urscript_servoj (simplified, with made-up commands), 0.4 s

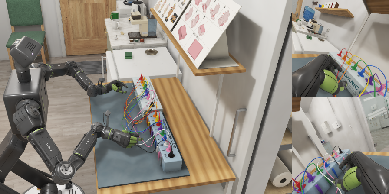R joints 38 47 -55 118 -21 -83 146, 574 -251 97, 90 21 -38, 31 -93 21, 18, tips 15 24 125, 15 70 125, 6 44 74, -10 40 66, -22 39 59. L joints 61 51 -83 118 -13 -89 161, 574 242 96, 90 -22 -39, -31 -93 -20, 17, tips 15 -24 124, 15 -69 126, 7 -43 74, -10 -40 66, -21 -39 60. Torso joints 417. Base. Camera 342 -1471 1148, 18 82 -54, 98 -20 2
right: servoj([0.6695, 0.8124, -0.9580, 2.0601, -0.3607, -1.4504, 2.5398])
right: rq_move(207)
right: set_thumb([0.015, 0.024, 0.125])
right: set_index([0.015, 0.070, 0.125])
right: set_middle([0.006, 0.044, 0.074])
right: set_ring([-0.010, 0.040, 0.066])
right: set_little([-0.022, 0.039, 0.059])
left: servoj([1.0630, 0.8879, -1.4450, 2.0597, -0.2205, -1.5559, 2.8181])
left: rq_move(210)
left: set_thumb([0.015, -0.024, 0.124])
left: set_index([0.015, -0.069, 0.126])
left: set_middle([0.007, -0.043, 0.074])
left: set_ring([-0.010, -0.040, 0.066])
left: set_little([-0.021, -0.039, 0.060])
set_torso([0.417])
set_base([0.000, 0.000, 0.0000])

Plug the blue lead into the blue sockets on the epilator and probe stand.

halt
